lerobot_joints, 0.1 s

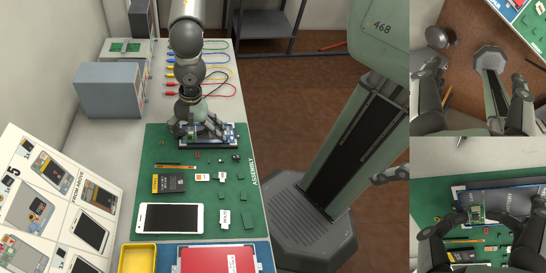R joints 96 49 -120 109 -65 -4 1, 469 -271 19, -1 1 -100, -84 54 1, 29, tips 0 -25 128, 23 95 135, 0 21 131, -23 97 134. L joints 140 49 -120 139 -73 27 -94, 367 222 255, 0 0 -100, 0 -100 0, 126, tips 0 76 145, 23 -74 147, 0 -74 147, -23 -74 147. Torso joints 748. Base. Camera 744 167 625, -38 -52 -76, -82 56 3
{"right_j1.pos": 95.9, "right_j2.pos": 48.8, "right_j3.pos": -119.5, "right_j4.pos": 108.8, "right_j5.pos": -64.9, "right_j6.pos": -3.6, "right_j7.pos": 0.7, "right_grip.pos": 23, "right_thumb_x.pos": 0.0, "right_thumb_y.pos": -25.3, "right_thumb_z.pos": 128.2, "right_index_x.pos": 23.0, "right_index_y.pos": 95.1, "right_index_z.pos": 134.7, "right_middle_x.pos": 0.0, "right_middle_y.pos": 21.0, "right_middle_z.pos": 130.9, "right_ring_x.pos": -23.0, "right_ring_y.pos": 97.0, "right_ring_z.pos": 134.1, "left_j1.pos": 139.5, "left_j2.pos": 49.4, "left_j3.pos": -120.3, "left_j4.pos": 139.4, "left_j5.pos": -72.7, "left_j6.pos": 26.8, "left_j7.pos": -94.2, "left_grip.pos": 100, "left_thumb_x.pos": 0.0, "left_thumb_y.pos": 75.7, "left_thumb_z.pos": 144.9, "left_index_x.pos": 23.0, "left_index_y.pos": -74.0, "left_index_z.pos": 146.6, "left_middle_x.pos": 0.0, "left_middle_y.pos": -74.0, "left_middle_z.pos": 146.6, "left_ring_x.pos": -23.0, "left_ring_y.pos": -74.0, "left_ring_z.pos": 146.6, "t1.pos": 747.9, "forward.pos": 0.0, "left.pos": 0.0, "turn_left.pos": 0.0}

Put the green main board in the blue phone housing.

{"right_j1.pos": 96.2, "right_j2.pos": 48.9, "right_j3.pos": -119.4, "right_j4.pos": 109.1, "right_j5.pos": -65.3, "right_j6.pos": -3.5, "right_j7.pos": 0.9, "right_grip.pos": 25, "right_thumb_x.pos": 0.0, "right_thumb_y.pos": -27.6, "right_thumb_z.pos": 129.3, "right_index_x.pos": 23.0, "right_index_y.pos": 95.2, "right_index_z.pos": 134.6, "right_middle_x.pos": 0.0, "right_middle_y.pos": 20.5, "right_middle_z.pos": 130.8, "right_ring_x.pos": -23.0, "right_ring_y.pos": 94.6, "right_ring_z.pos": 135.5, "left_j1.pos": 139.5, "left_j2.pos": 49.4, "left_j3.pos": -120.3, "left_j4.pos": 139.4, "left_j5.pos": -72.7, "left_j6.pos": 26.8, "left_j7.pos": -94.2, "left_grip.pos": 100, "left_thumb_x.pos": 0.0, "left_thumb_y.pos": 75.7, "left_thumb_z.pos": 144.9, "left_index_x.pos": 23.0, "left_index_y.pos": -74.0, "left_index_z.pos": 146.6, "left_middle_x.pos": 0.0, "left_middle_y.pos": -74.0, "left_middle_z.pos": 146.6, "left_ring_x.pos": -23.0, "left_ring_y.pos": -74.0, "left_ring_z.pos": 146.6, "t1.pos": 747.8, "forward.pos": 0.0, "left.pos": 0.0, "turn_left.pos": 0.0}
